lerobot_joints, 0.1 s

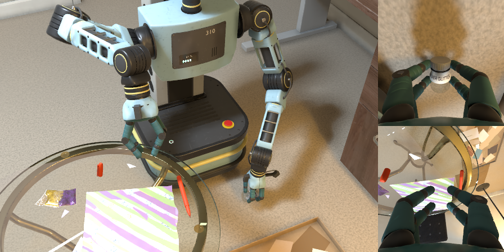R joints -21 134 34 89 -64 71 137, 556 -341 701, 47 -6 -88, 35 93 12, 22, tips 19 -19 131, 19 19 131, -19 19 131, -19 -19 131. L joints 15 22 -56 71 -149 61 29, 352 131 43, -1 -7 -100, 98 -21 0, 29, tips 19 22 130, 19 -24 131, -19 -26 132, -19 24 131. Torso joints 182. Camera 1339 -566 1550, -66 29 -69, 40 92 0
{"right_j1.pos": -21.1, "right_j2.pos": 134.4, "right_j3.pos": 34.1, "right_j4.pos": 88.9, "right_j5.pos": -63.7, "right_j6.pos": 70.8, "right_j7.pos": 136.6, "right_grip.pos": 20, "right_thumb_x.pos": 18.8, "right_thumb_y.pos": -19.1, "right_thumb_z.pos": 131.1, "right_index_x.pos": 18.6, "right_index_y.pos": 19.4, "right_index_z.pos": 131.1, "right_middle_x.pos": -18.6, "right_middle_y.pos": 19.4, "right_middle_z.pos": 131.0, "right_ring_x.pos": -18.6, "right_ring_y.pos": -19.4, "right_ring_z.pos": 131.1, "left_j1.pos": 14.9, "left_j2.pos": 21.6, "left_j3.pos": -56.3, "left_j4.pos": 70.9, "left_j5.pos": -148.8, "left_j6.pos": 61.4, "left_j7.pos": 28.6, "left_grip.pos": 26, "left_thumb_x.pos": 18.6, "left_thumb_y.pos": 21.7, "left_thumb_z.pos": 130.2, "left_index_x.pos": 18.6, "left_index_y.pos": -24.0, "left_index_z.pos": 131.4, "left_middle_x.pos": -18.6, "left_middle_y.pos": -26.5, "left_middle_z.pos": 131.5, "left_ring_x.pos": -18.6, "left_ring_y.pos": 24.0, "left_ring_z.pos": 131.1, "t1.pos": 182.2}

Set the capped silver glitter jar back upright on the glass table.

{"right_j1.pos": -21.1, "right_j2.pos": 134.4, "right_j3.pos": 34.1, "right_j4.pos": 88.9, "right_j5.pos": -63.7, "right_j6.pos": 70.8, "right_j7.pos": 136.6, "right_grip.pos": 20, "right_thumb_x.pos": 18.8, "right_thumb_y.pos": -19.3, "right_thumb_z.pos": 131.1, "right_index_x.pos": 18.6, "right_index_y.pos": 19.2, "right_index_z.pos": 131.5, "right_middle_x.pos": -18.6, "right_middle_y.pos": 19.1, "right_middle_z.pos": 131.1, "right_ring_x.pos": -18.6, "right_ring_y.pos": -19.2, "right_ring_z.pos": 131.4, "left_j1.pos": 16.4, "left_j2.pos": 26.3, "left_j3.pos": -57.5, "left_j4.pos": 81.6, "left_j5.pos": -146.5, "left_j6.pos": 68.6, "left_j7.pos": 24.2, "left_grip.pos": 13, "left_thumb_x.pos": 18.6, "left_thumb_y.pos": -3.1, "left_thumb_z.pos": 119.2, "left_index_x.pos": 18.6, "left_index_y.pos": 14.9, "left_index_z.pos": 109.5, "left_middle_x.pos": -18.6, "left_middle_y.pos": 13.9, "left_middle_z.pos": 110.9, "left_ring_x.pos": -18.6, "left_ring_y.pos": -13.9, "left_ring_z.pos": 110.7, "t1.pos": 182.2}
